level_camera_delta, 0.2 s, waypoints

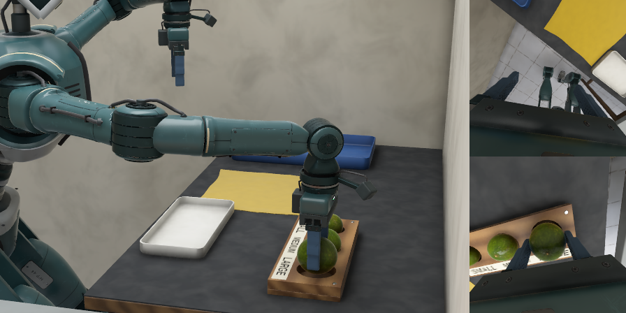R 146 547 1260, 0 100 1, -28 1 -96, 65. L -138 350 1880, 0 100 0, 15 0 -99, 110. Base. Camera 606, 0 28 96, 100 0 0

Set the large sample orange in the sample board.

R501512501499500499495 L500500500
